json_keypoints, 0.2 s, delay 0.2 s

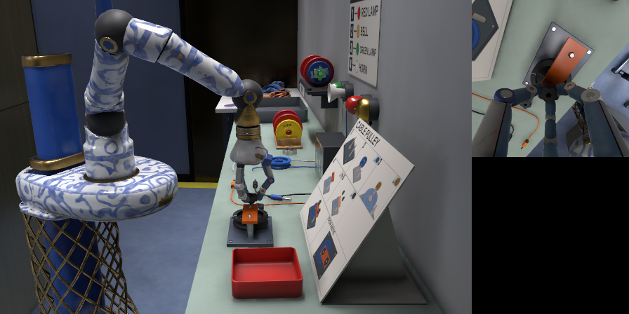R 503 38 941, 0 0 -100, -88 -47 0, 23, tips 0 -22 146, 16 8 145, -15 9 145. Base. Camera 1038 -883 1345, -51 82 -27, 85 52 -3
{"arm": {"points": [503.5, 37.7, 1061.0, 521.8, 48.3, 940.9, 484.2, 28.1, 941.0], "thumb": [0.0, -22.2, 146.4], "index": [16.0, 7.9, 145.1], "middle": [-15.5, 9.3, 145.0]}, "base": [0.0, 0.0, 0.000]}

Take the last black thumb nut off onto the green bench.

{"arm": {"points": [493.7, 43.7, 1079.8, 506.8, 48.9, 959.8, 480.1, 39.7, 959.8], "thumb": [0.0, -10.5, 141.3], "index": [7.8, 0.9, 140.9], "middle": [-9.1, 0.8, 141.0]}}
